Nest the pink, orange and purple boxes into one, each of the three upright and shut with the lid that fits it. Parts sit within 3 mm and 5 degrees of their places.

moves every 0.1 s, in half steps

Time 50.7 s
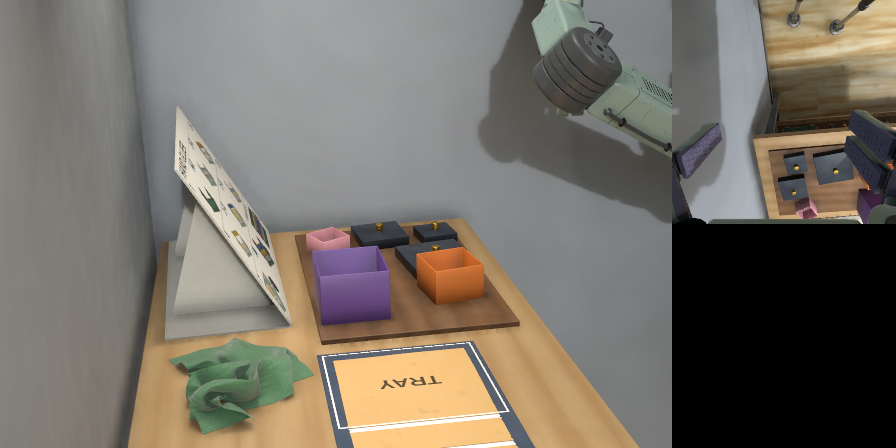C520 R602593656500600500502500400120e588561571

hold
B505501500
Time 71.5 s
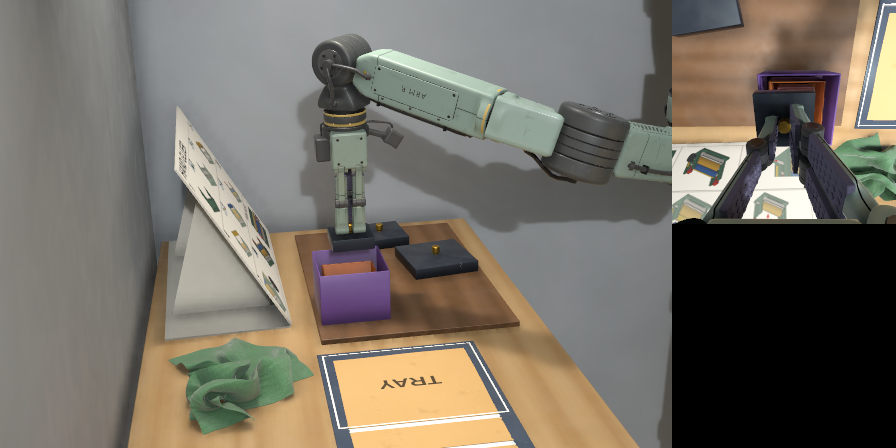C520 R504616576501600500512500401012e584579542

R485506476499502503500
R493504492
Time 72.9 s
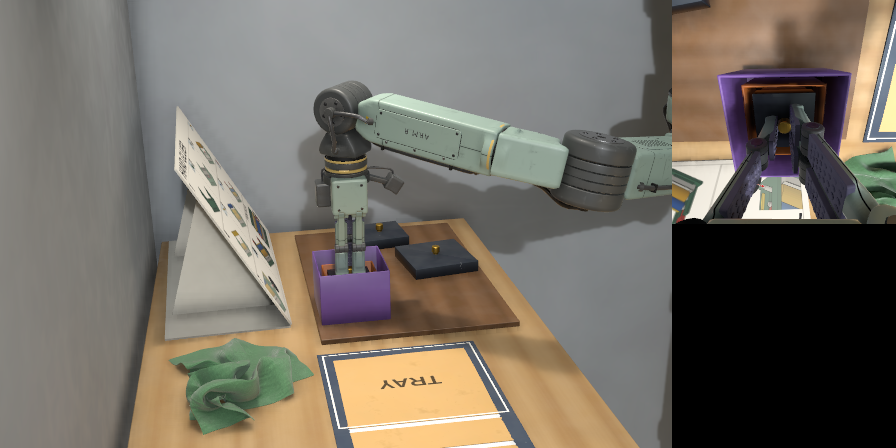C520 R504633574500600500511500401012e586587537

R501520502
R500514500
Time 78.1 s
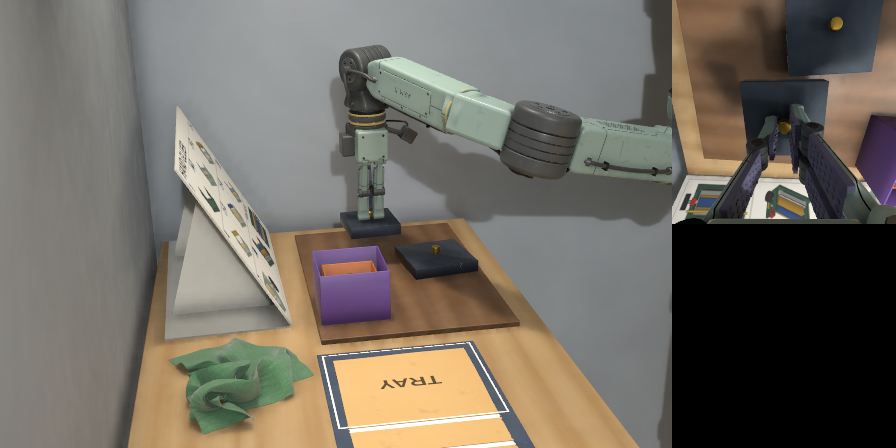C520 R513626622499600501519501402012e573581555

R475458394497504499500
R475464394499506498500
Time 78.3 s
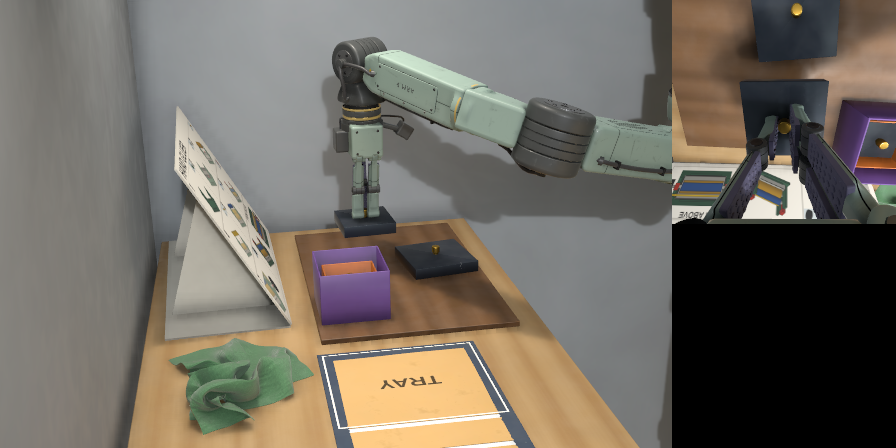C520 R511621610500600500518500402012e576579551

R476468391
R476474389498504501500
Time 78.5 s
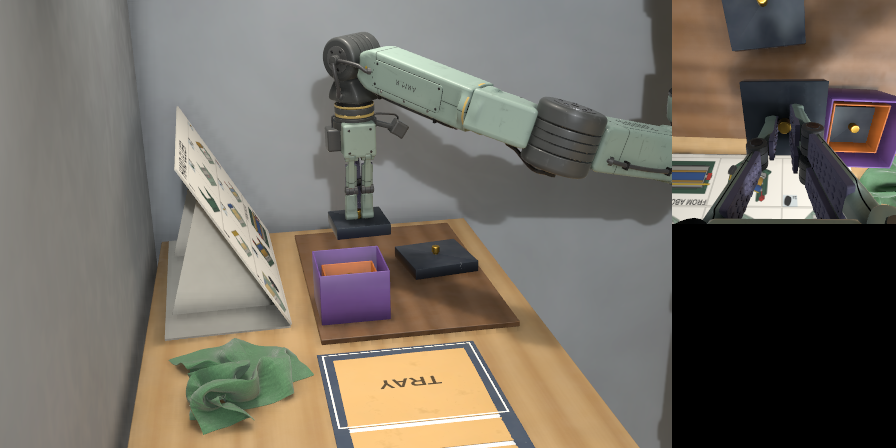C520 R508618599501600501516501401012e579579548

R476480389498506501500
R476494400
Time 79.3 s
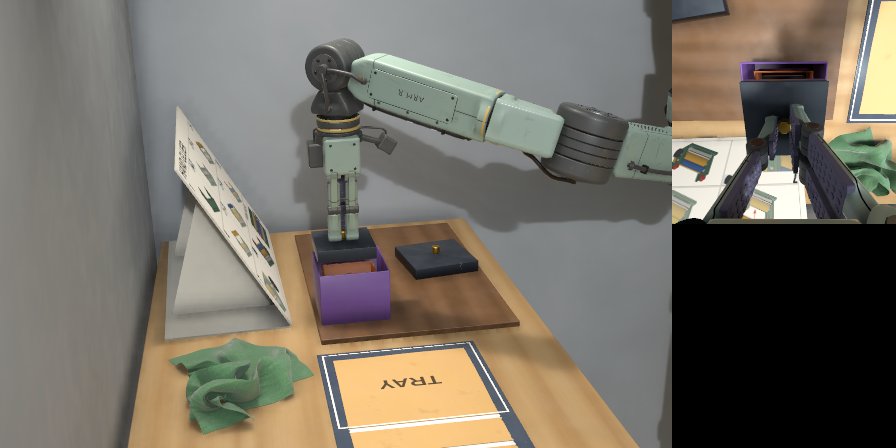C520 R502617573500600500512500401012e584579542

hold
R510512503
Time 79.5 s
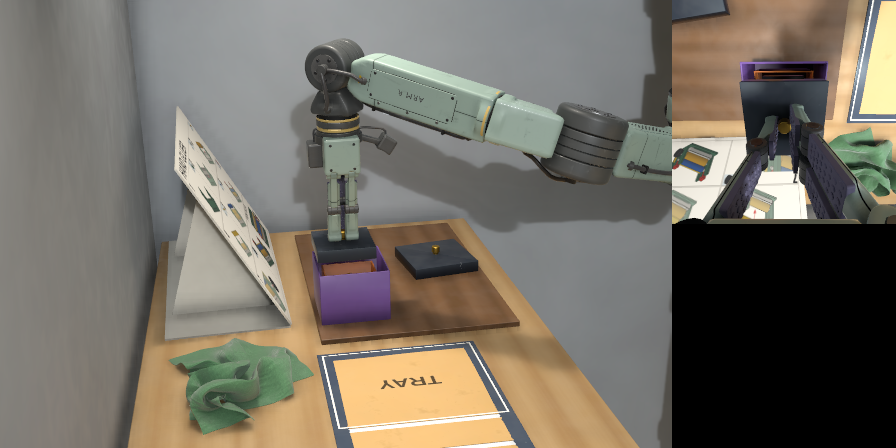C520 R502617573500600500512500401012e584579542

R518526504
R513538501
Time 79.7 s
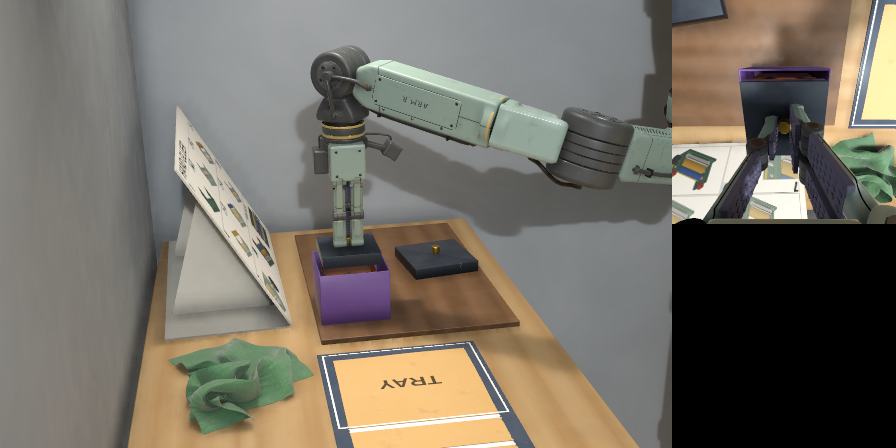C520 R504621573500600500512500401012e585580540

R504542500
R500538500
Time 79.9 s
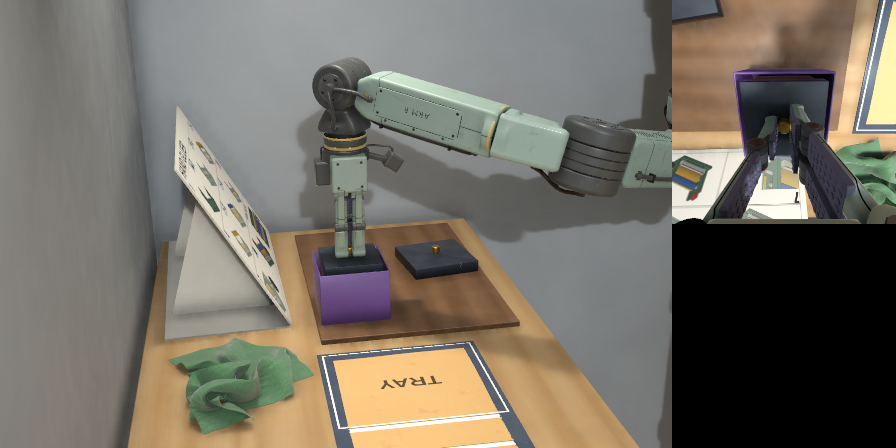C520 R505625574500600500512500401012e585583539

R500530500
R500522500
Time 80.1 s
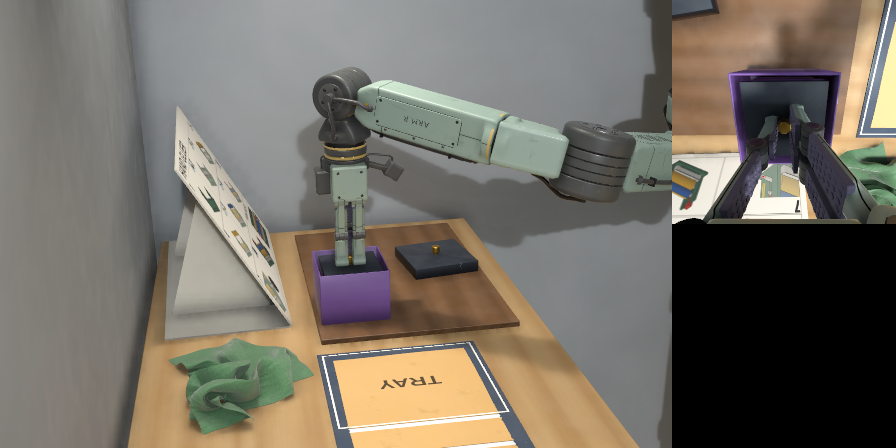C520 R504628574500600500512500401012e585584538

R500520500
R500516500
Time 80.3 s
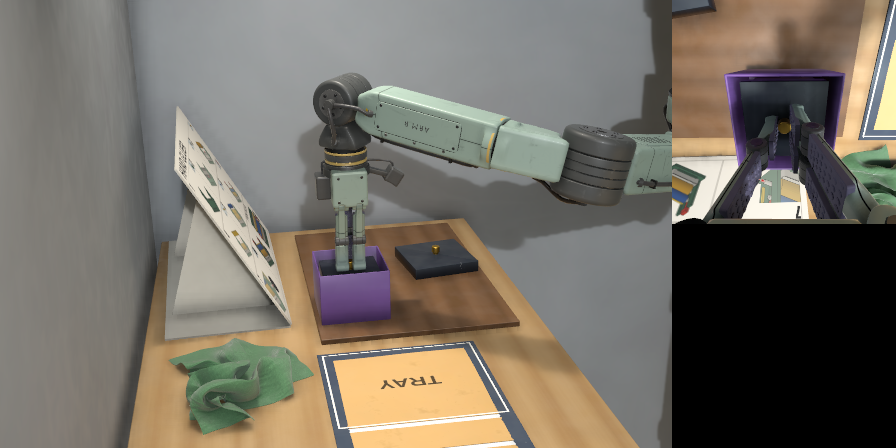C520 R505630573500600500512500401012e586585537

hold
hold
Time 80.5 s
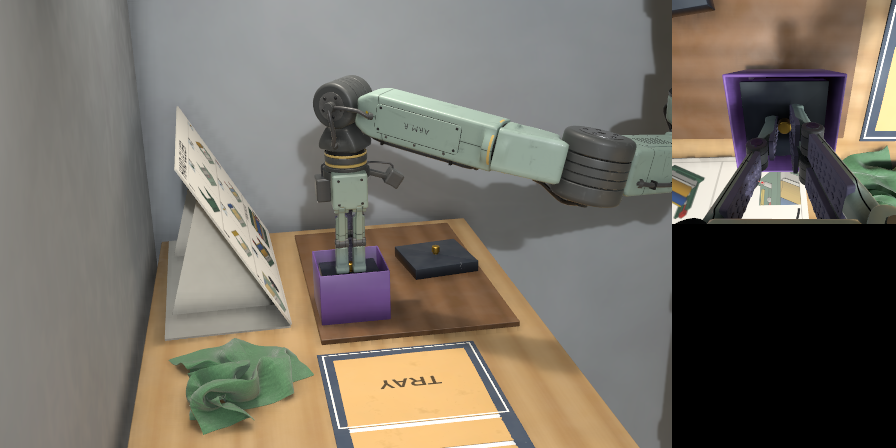C520 R505630573500600500512500401012e586586537

R500500500500502500513
hold
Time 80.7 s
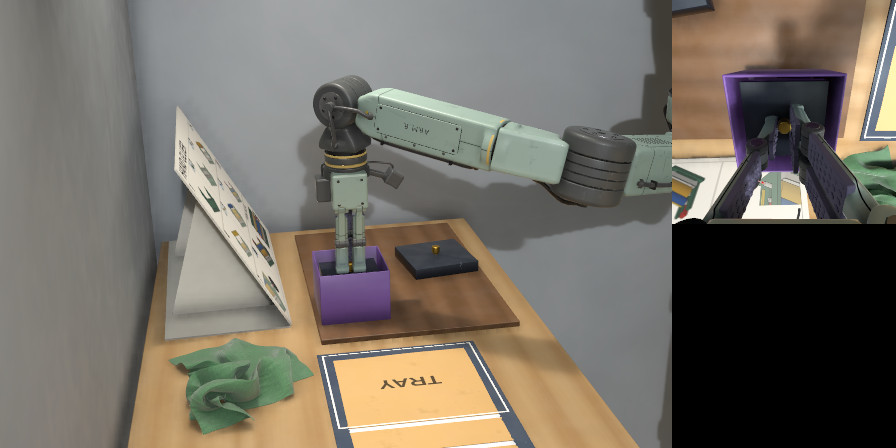C520 R505631573500600500511500401013e586586537

hold
hold
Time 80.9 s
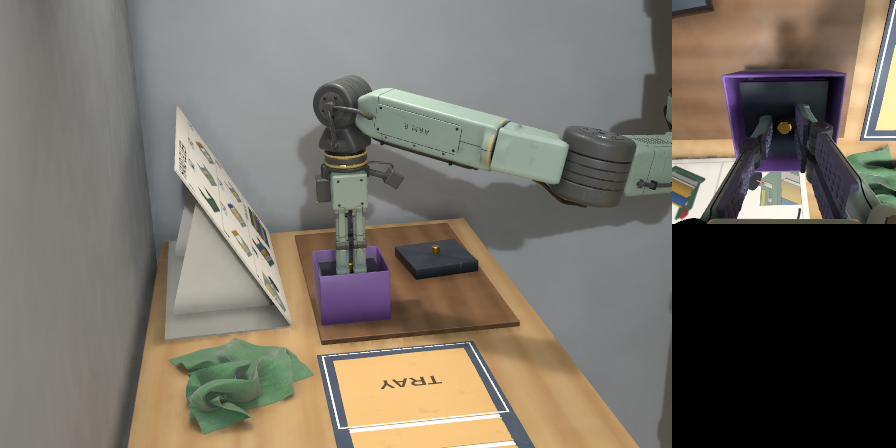C520 R505631573500600500511500401025e586586537

hold
hold
R501496502
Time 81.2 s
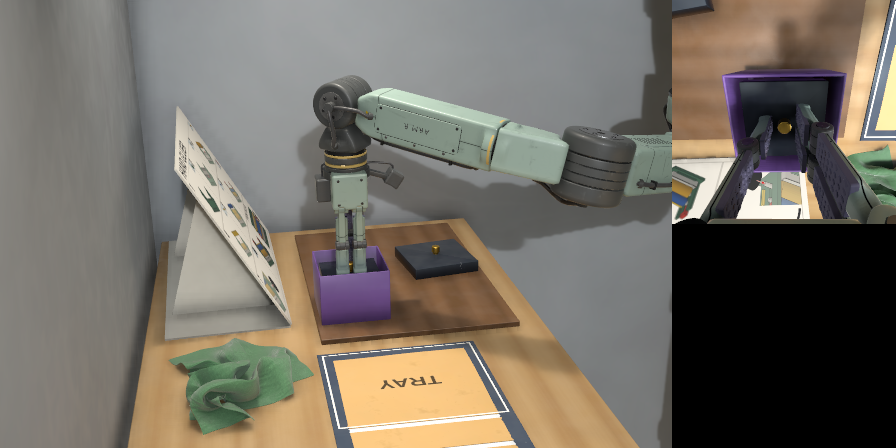C520 R505631573500600500511500401025e586586537

R511476511500498500500
R522456524
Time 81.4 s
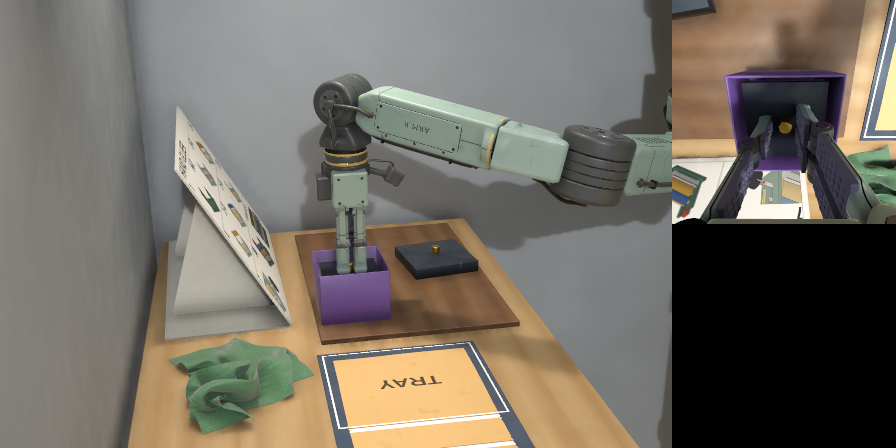C520 R505629574500600500512500401025e586585537

R540456545500496500500
R557472566500494500500
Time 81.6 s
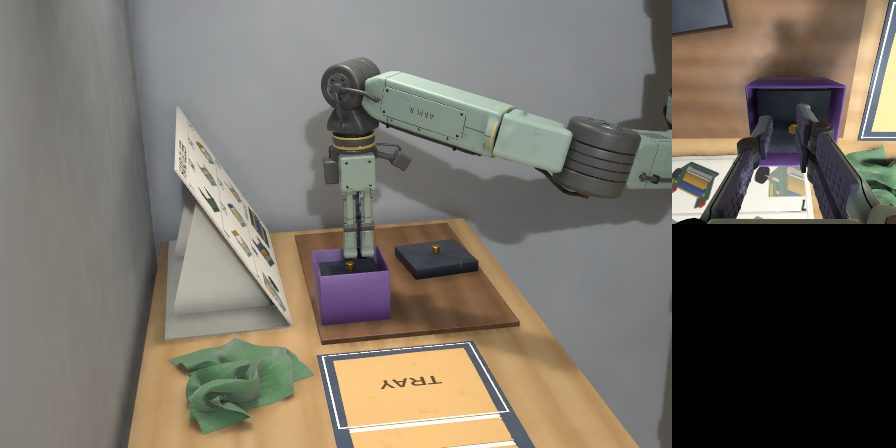C520 R509624578500600500513500401025e587582537

R570494578500492500500
R572510580500492500500
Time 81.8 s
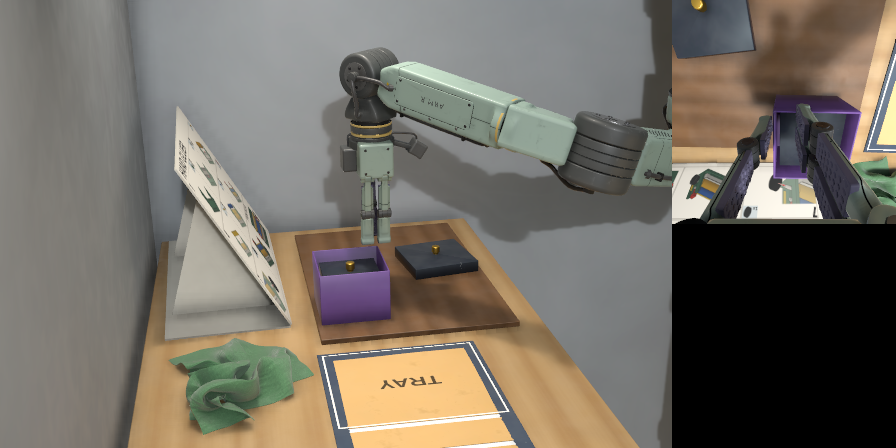C520 R516623587499600499516500401025e589581536

R573522582502492499500
R571530582501492497500
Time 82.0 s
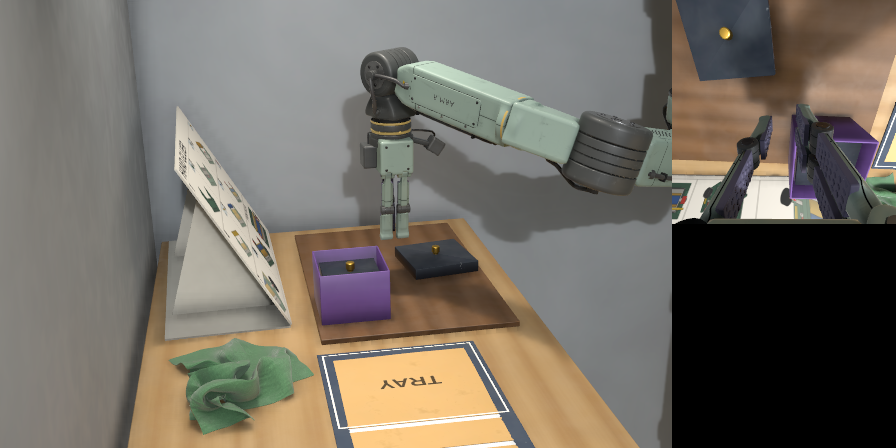C520 R524625595499600499519500402025e589581535

R571534582501492497500
R570534578502492499500
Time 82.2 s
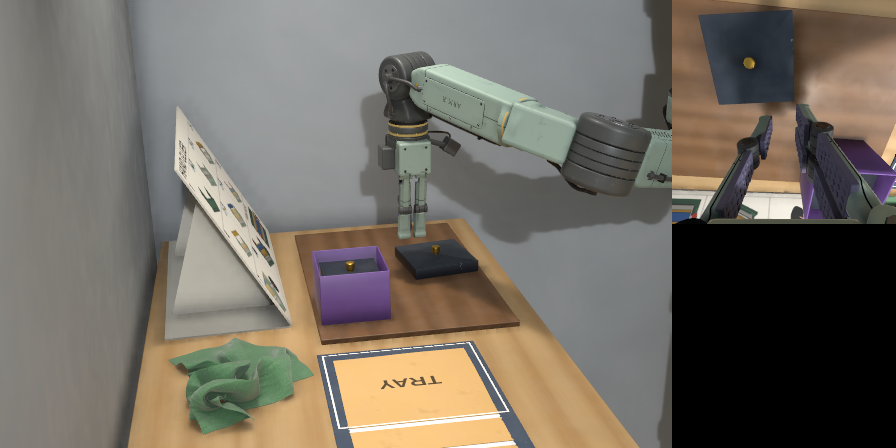C520 R531628603499600499522499402025e589581536

R561528567502492499500
R543520548
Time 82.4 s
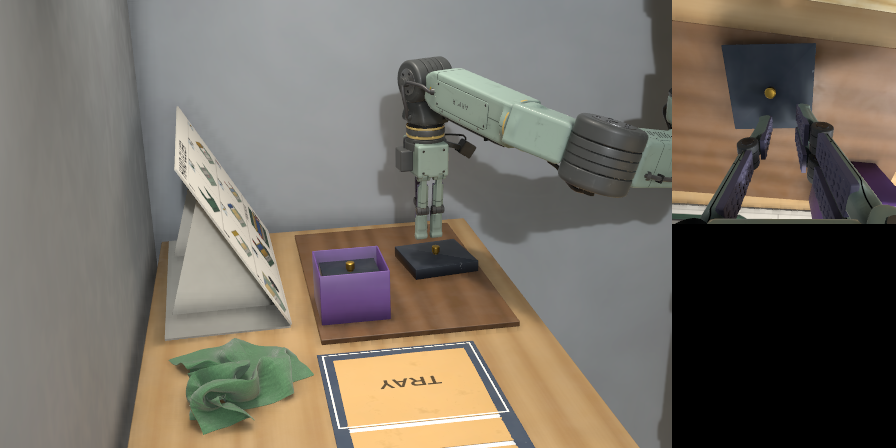C520 R538631611499600499524500403025e588582536

R526512531501498497500
R513506517
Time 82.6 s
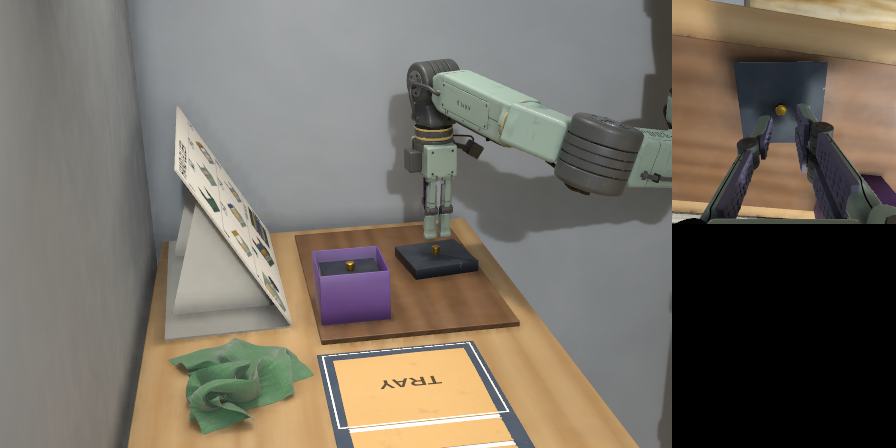C520 R541633614500600500525500403025e587582537

R505502507
hold
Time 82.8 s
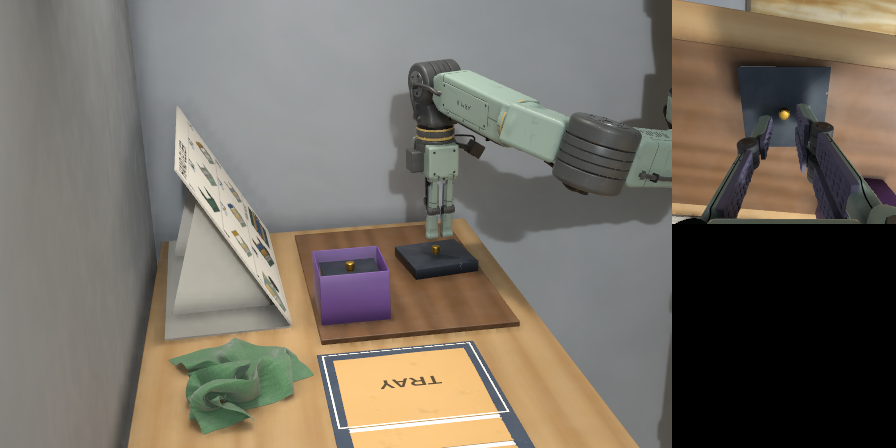C520 R542633615500600500525500403025e587582538

hold
R500518500500498500500
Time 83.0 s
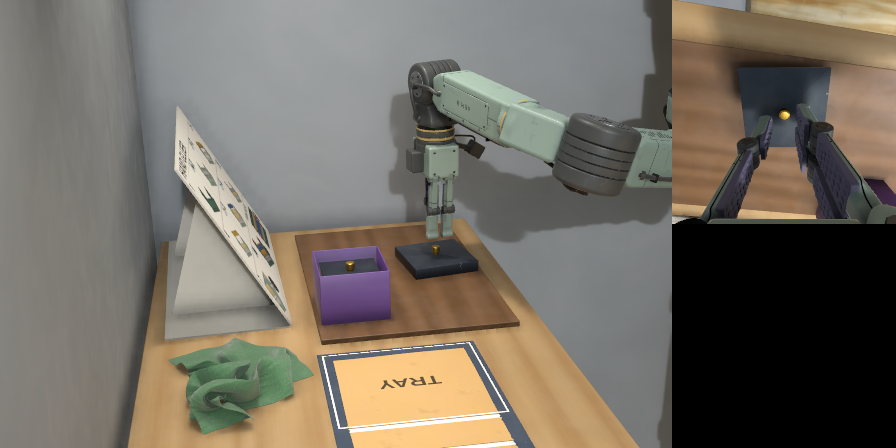C520 R542633615500600500525500403025e587582538

R500534500
R500540500
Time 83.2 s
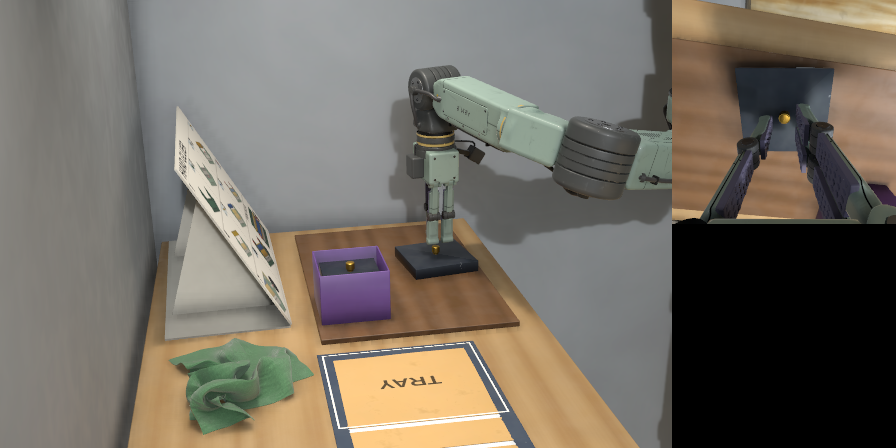C520 R542636615500600500526500403025e586584537

R499534498500500500482
R500522500
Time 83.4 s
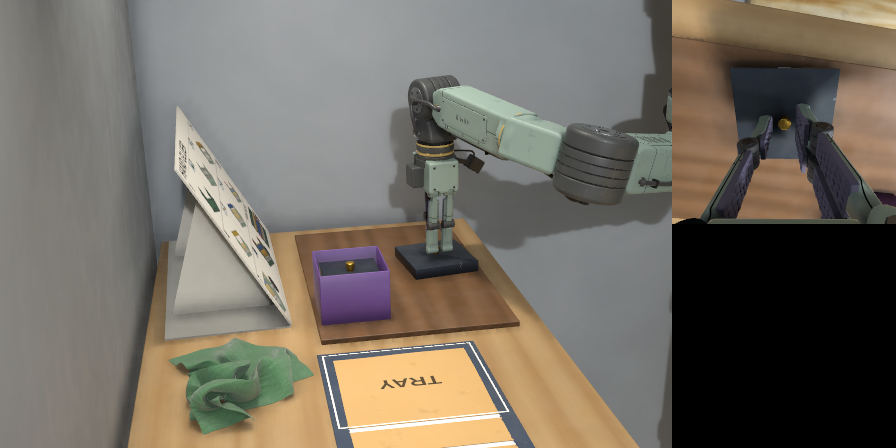C520 R542640615500600500526500403025e586585537

R500512500
hold
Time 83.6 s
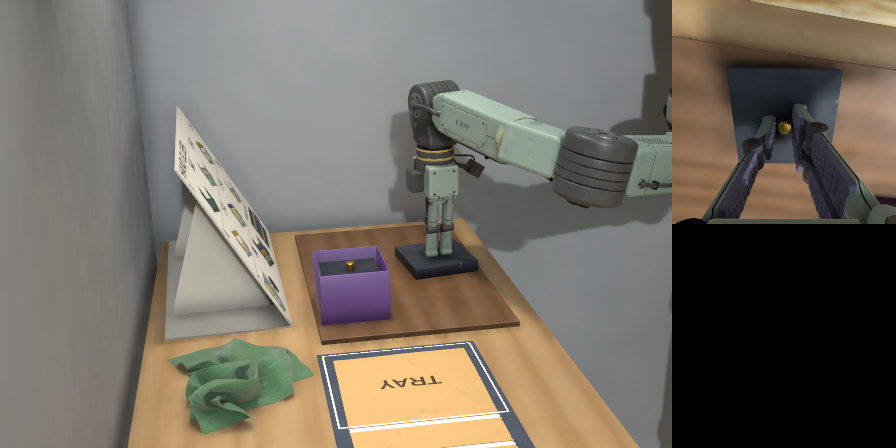C520 R542642615500600500526500403014e586586537

hold
hold
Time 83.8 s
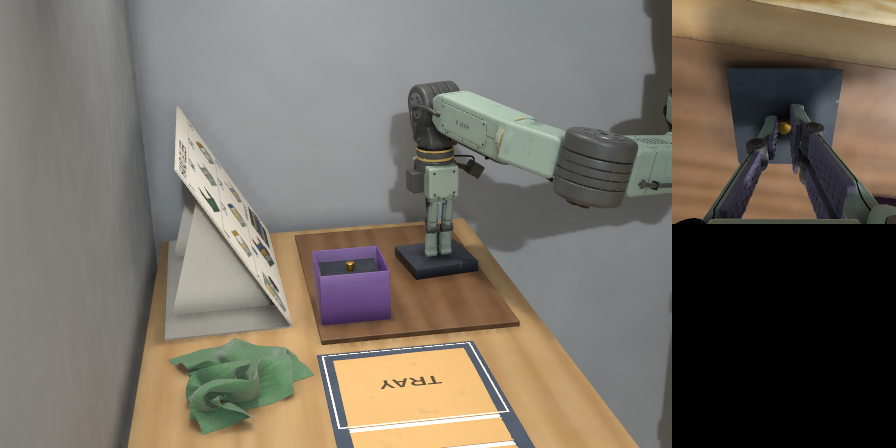C520 R542642615500600500526500403012e586586537

hold
hold
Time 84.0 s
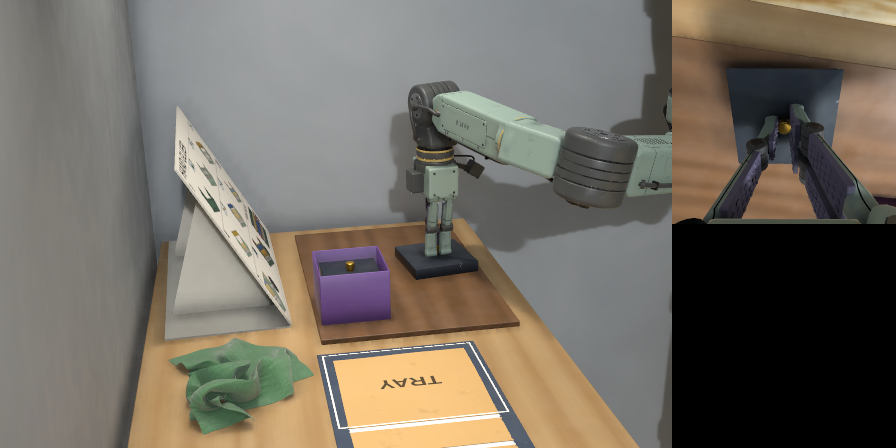C520 R542642615500600500526500403012e586586537

R499464498
R493430494
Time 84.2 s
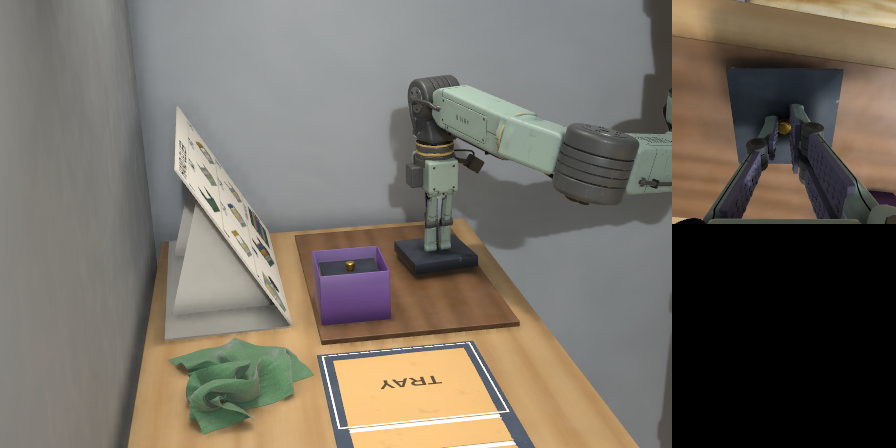C520 R541637615500600500526500403012e586585537

R482412481500502500500
R468416465500504500500
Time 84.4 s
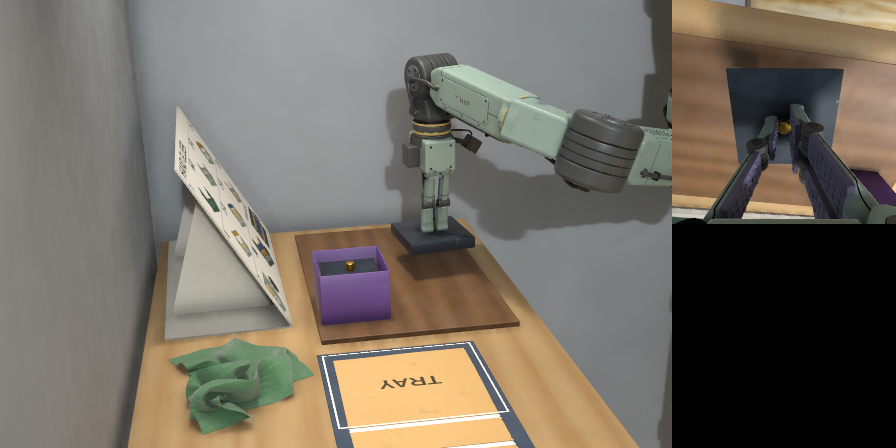C520 R539628613500600500525500403012e587581537

R450428446500504500500
R439446433500506500500
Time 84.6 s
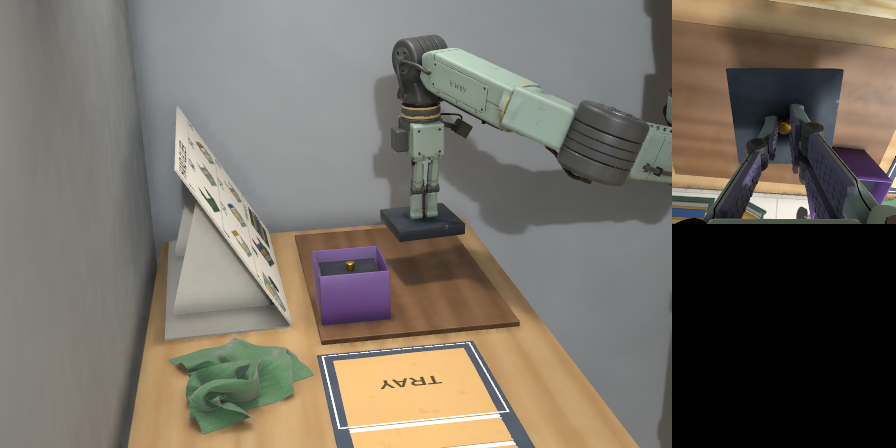C520 R533620606500600500523500403012e588578537

R429464424500506500500
R426478421498506501500
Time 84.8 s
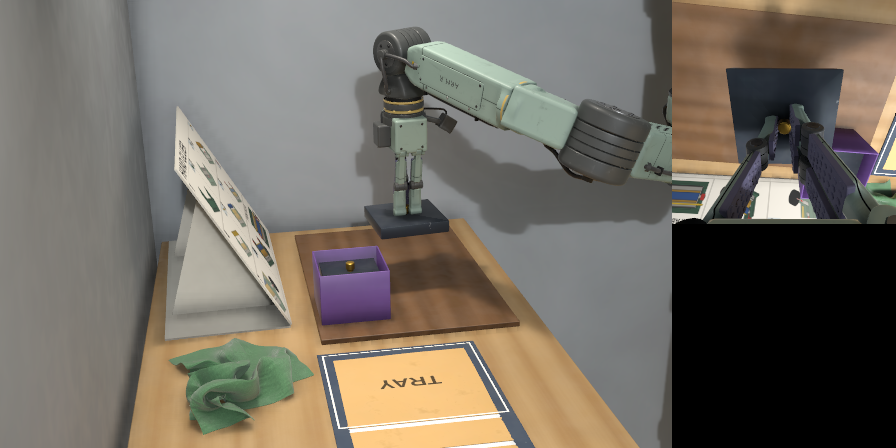C520 R526617599501600501521501402012e589578537

R422488418498506501500
R422494418498508501500
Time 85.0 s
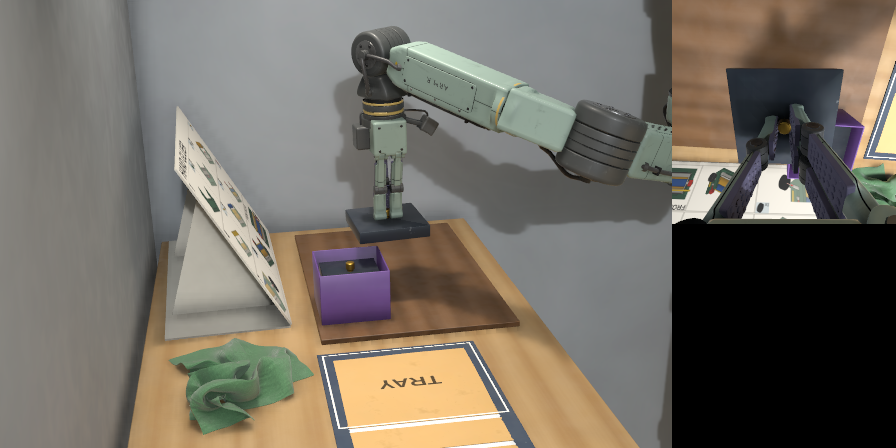C520 R518616590501600501519500402012e588578538

R426502421499508503500
R430508426499506503500
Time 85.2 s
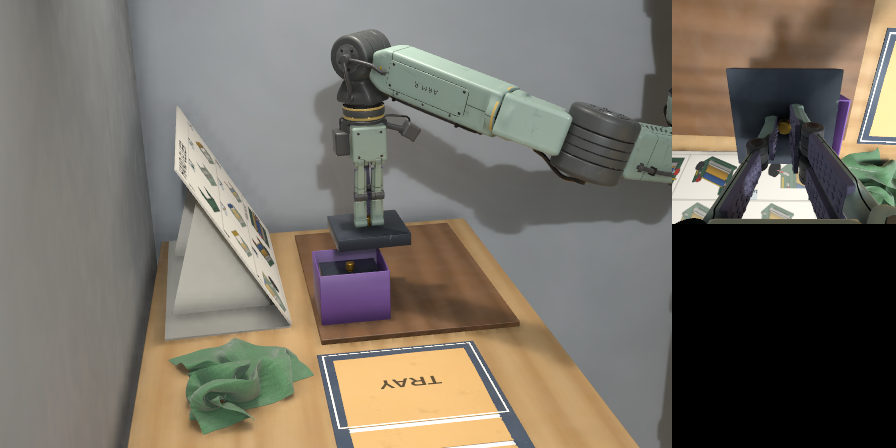C520 R510616582501600501516500401012e586579539

R443508438499504503500
R458508456499504503500
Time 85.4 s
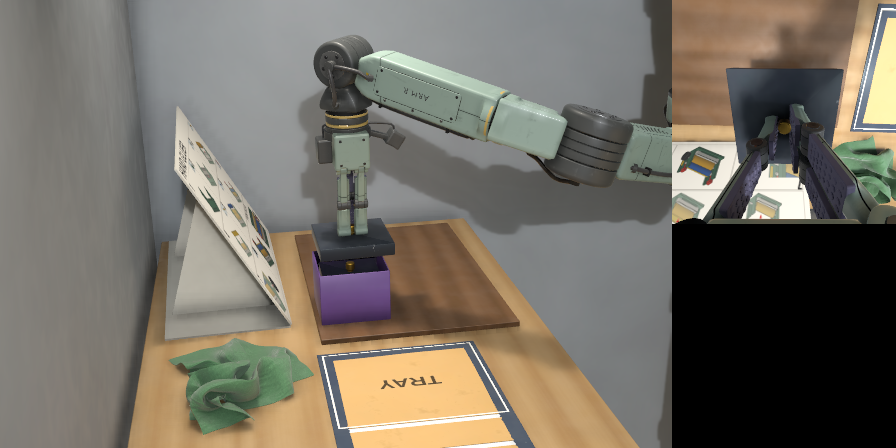C520 R505616576500600501515501401012e585580540

R476506475
R486504486498502501500
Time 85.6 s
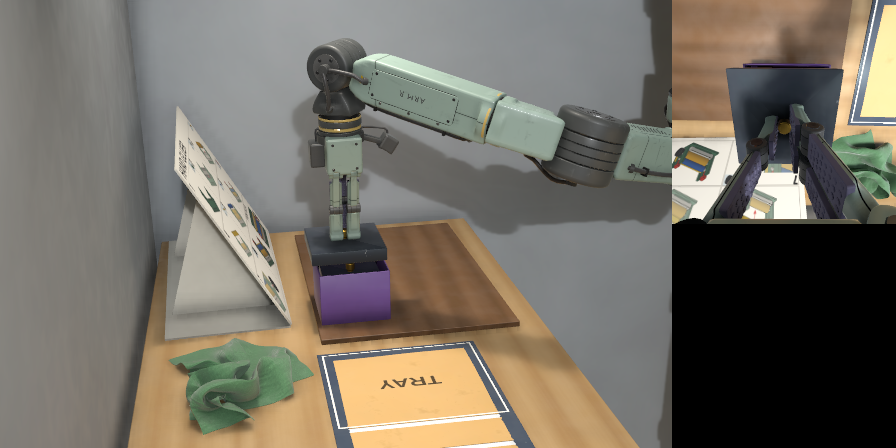C520 R502617573500600500514500401012e584580541

hold
hold
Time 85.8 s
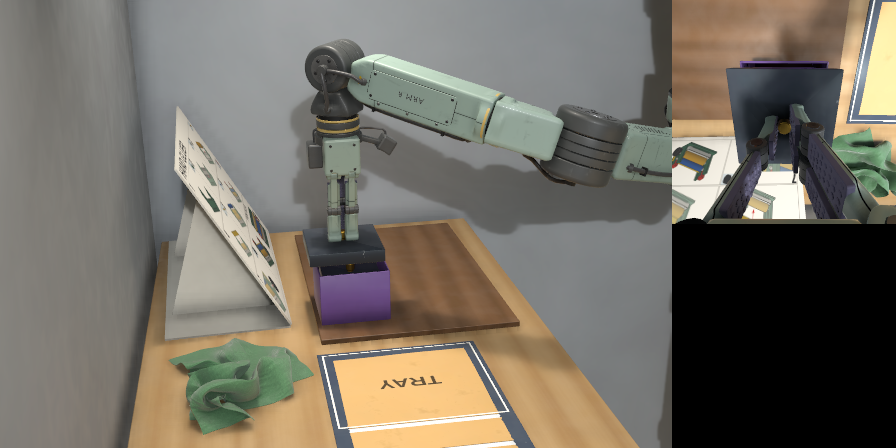C520 R502617573500600500513500401012e583580542

hold
R510508503
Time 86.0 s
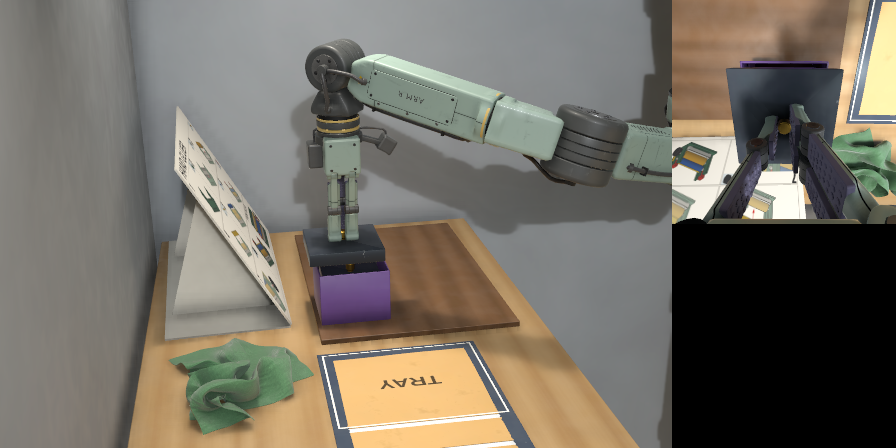C520 R502617573500600500513500401012e583580542

R517516504
R513520501
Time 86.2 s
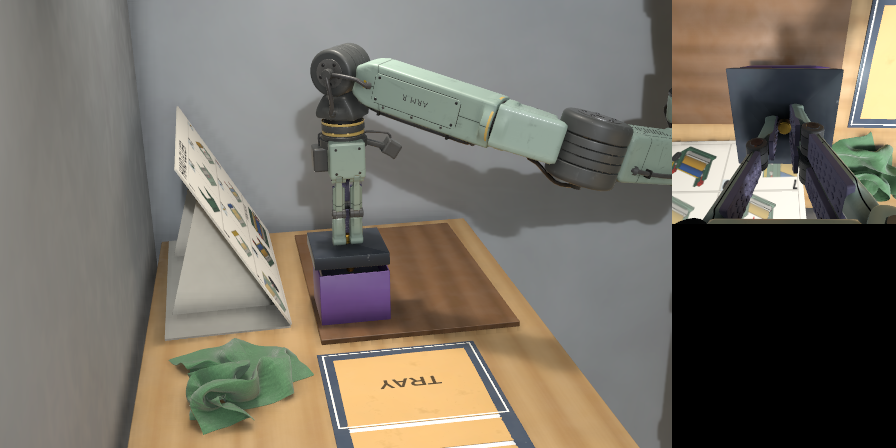C520 R504619573500600500513500401012e585581540

R506522500
R502522499
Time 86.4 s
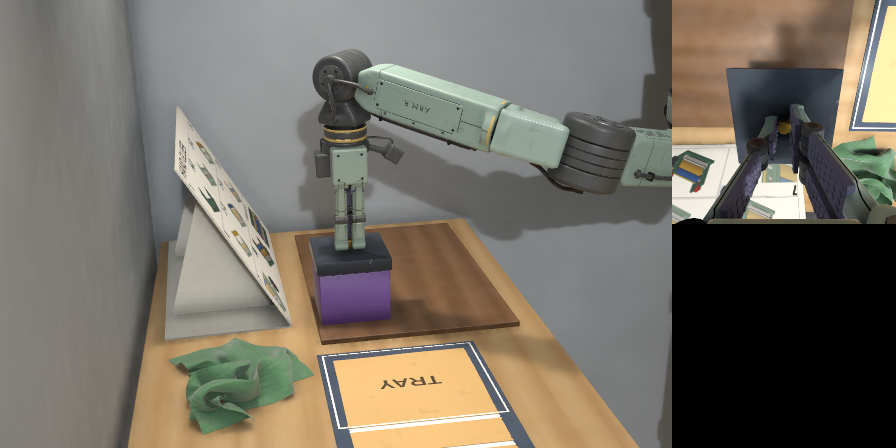C520 R505622573500600500513500401012e585582539

R500520500
R500518500
